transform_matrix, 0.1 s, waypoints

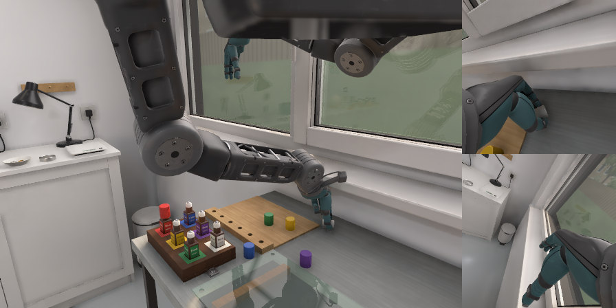R 672 -45 420, 0 0 -100, 100 1 0, 96, tips 15 -12 123, 21 106 124, 4 106 125, -13 107 122. L 327 -214 22, -15 -21 -97, -82 57 0, 15, tips 15 -26 124, 15 -67 125, 6 -44 74, -10 -40 66. Camera -325 234 432, 93 -25 -27, -26 -96 -3
right matrix: -0.008 1.000 -0.003 0.672 1.000 0.008 -0.001 -0.045 -0.001 -0.003 -1.000 0.420; gripper: 0.096; thumb: 0.015 -0.012 0.123; index: 0.021 0.106 0.124; middle: 0.004 0.106 0.125; ring: -0.013 0.107 0.122
left matrix: -0.548 -0.824 -0.147 0.327 -0.796 0.567 -0.213 -0.214 0.258 0.000 -0.966 0.022; gripper: 0.015; thumb: 0.015 -0.026 0.124; index: 0.015 -0.067 0.125; middle: 0.006 -0.044 0.074; ring: -0.010 -0.040 0.066

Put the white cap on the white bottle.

right matrix: -0.009 1.000 -0.003 0.672 1.000 0.009 -0.001 -0.044 -0.001 -0.003 -1.000 0.421
left matrix: -0.539 -0.830 -0.144 0.330 -0.801 0.558 -0.218 -0.209 0.261 -0.002 -0.965 0.024; gripper: 0.009; thumb: 0.015 -0.029 0.124; index: 0.015 -0.061 0.125
